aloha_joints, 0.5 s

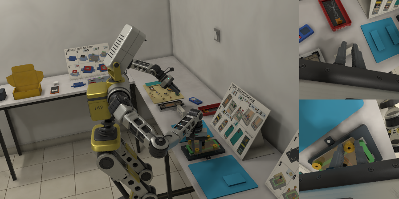R joints 49 51 -54 105 -113 98 148, 425 -252 833, 0 0 -100, -98 22 0, 25. L joints 17 91 -26 132 -111 39 22, 425 277 948, 63 -33 -70, -47 -88 0, 14. Torso joints 379. Base. Camera 120 -1704 1835, 5 91 -42, 99 -10 -10
[0.292, 1.594, -0.454, 2.296, -1.930, 0.676, 0.378, 0.13, 0.853, 0.884, -0.943, 1.840, -1.979, 1.711, 2.576, 0.23, 0.379, 0.000, 0.000, 0.000]

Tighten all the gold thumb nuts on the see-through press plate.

[0.292, 1.594, -0.454, 2.296, -1.931, 0.676, 0.378, 0.13, 0.854, 0.884, -0.943, 1.840, -1.979, 1.711, 2.576, 0.35, 0.379, 0.000, 0.000, 0.000]
